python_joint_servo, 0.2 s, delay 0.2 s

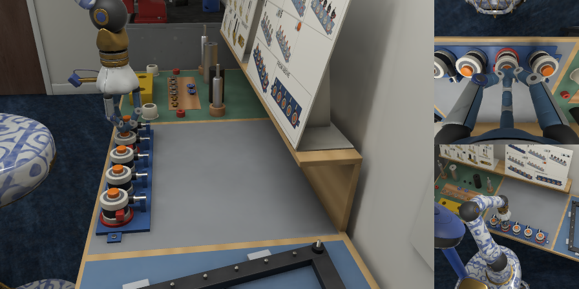R joints -71 27 -62 131 -143 -41 102, 379 97 82, 1 -1 -100, 50 87 0, 0, tips 0 -5 146, 6 4 146, -5 4 146. Torso joints 503. Base. Camera 490 -719 479, 12 86 -49, 99 -13 1
arm.servo_j([-1.237, 0.474, -1.079, 2.287, -2.497, -0.717, 1.789])
arm.gripper.move(0.000)
arm.move_thumb(0.000, -0.005, 0.146)
arm.move_index(0.006, 0.004, 0.146)
arm.move_middle(-0.005, 0.004, 0.146)
torso.move(0.503)
base.move(0.000, 0.000, 0.000)

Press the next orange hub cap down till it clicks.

arm.servo_j([-1.213, 0.421, -1.112, 2.301, -2.569, -0.724, 1.783])
arm.gripper.move(0.015)
arm.move_thumb(0.000, 0.012, 0.137)
arm.move_index(-0.015, -0.009, 0.131)
arm.move_middle(0.016, -0.009, 0.132)
